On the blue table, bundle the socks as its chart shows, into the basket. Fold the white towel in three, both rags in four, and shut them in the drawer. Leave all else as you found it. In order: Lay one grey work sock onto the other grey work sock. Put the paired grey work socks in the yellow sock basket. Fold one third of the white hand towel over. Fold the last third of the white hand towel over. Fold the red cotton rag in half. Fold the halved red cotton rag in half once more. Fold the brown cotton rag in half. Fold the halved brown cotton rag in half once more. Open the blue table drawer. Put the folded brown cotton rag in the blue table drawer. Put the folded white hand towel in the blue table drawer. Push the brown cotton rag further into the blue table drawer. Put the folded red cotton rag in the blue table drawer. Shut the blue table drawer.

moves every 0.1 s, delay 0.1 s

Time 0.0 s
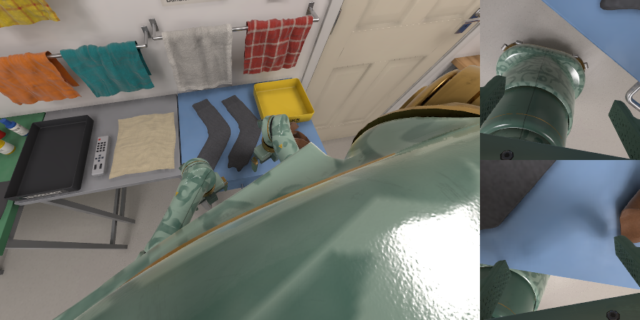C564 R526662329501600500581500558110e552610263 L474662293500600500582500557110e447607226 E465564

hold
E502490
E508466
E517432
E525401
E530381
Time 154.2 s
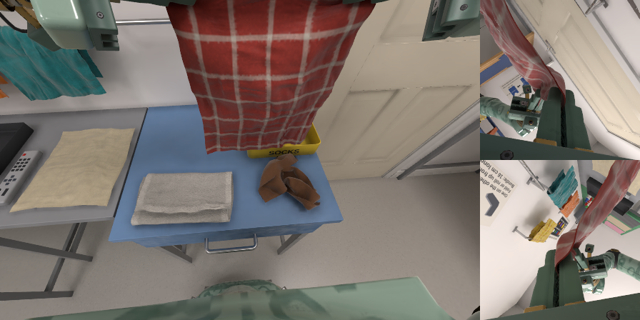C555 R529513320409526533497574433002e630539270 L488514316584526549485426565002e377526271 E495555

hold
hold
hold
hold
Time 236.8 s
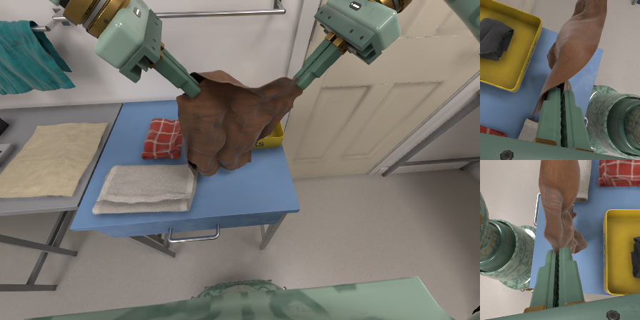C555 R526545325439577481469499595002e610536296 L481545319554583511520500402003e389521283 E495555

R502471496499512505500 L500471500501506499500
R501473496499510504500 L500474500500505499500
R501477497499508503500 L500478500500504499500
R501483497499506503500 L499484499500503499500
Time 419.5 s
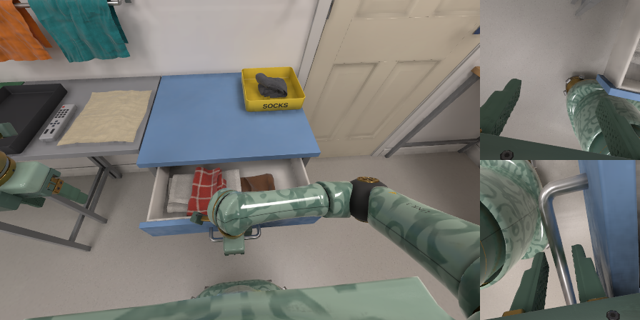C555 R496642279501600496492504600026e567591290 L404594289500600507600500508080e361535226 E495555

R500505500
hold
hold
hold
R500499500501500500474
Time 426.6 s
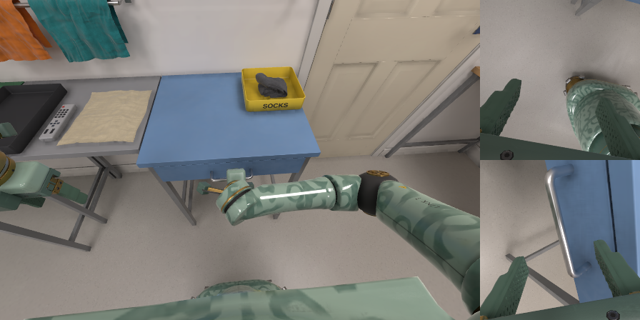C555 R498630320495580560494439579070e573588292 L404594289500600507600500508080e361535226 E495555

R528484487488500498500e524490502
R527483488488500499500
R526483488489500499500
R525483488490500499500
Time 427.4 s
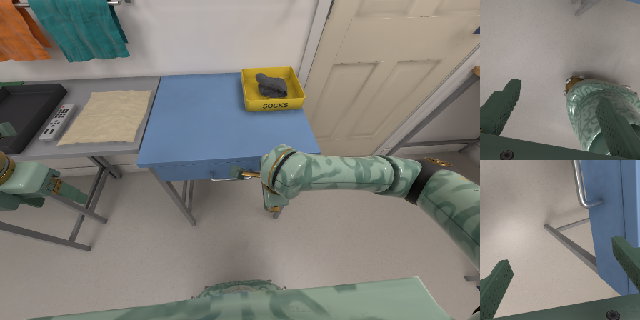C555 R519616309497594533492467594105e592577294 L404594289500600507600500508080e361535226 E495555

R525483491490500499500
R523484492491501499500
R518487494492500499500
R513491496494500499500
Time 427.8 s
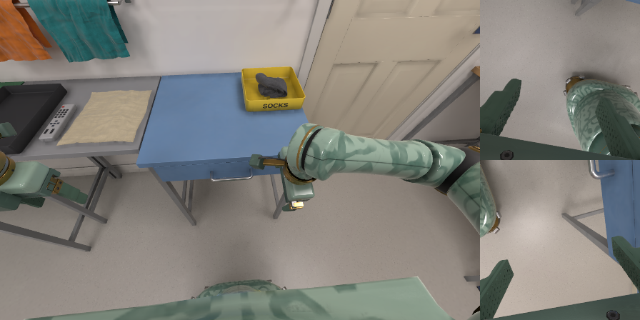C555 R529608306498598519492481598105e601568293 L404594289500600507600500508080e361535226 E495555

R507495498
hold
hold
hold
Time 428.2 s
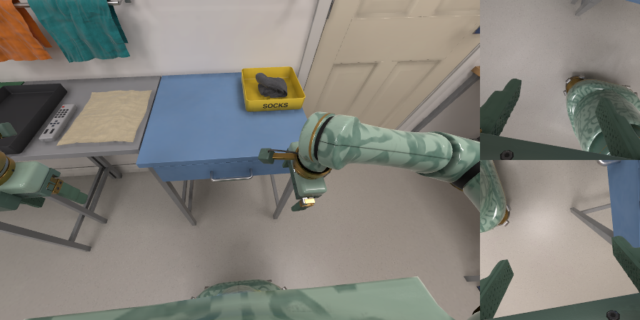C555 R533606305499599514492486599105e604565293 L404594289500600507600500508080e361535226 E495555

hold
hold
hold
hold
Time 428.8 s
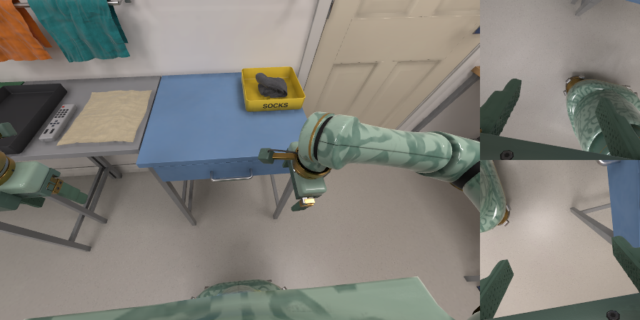C555 R533606305499599514492486599105e604565293 L404594289500600507600500508080e361535226 E495555

done
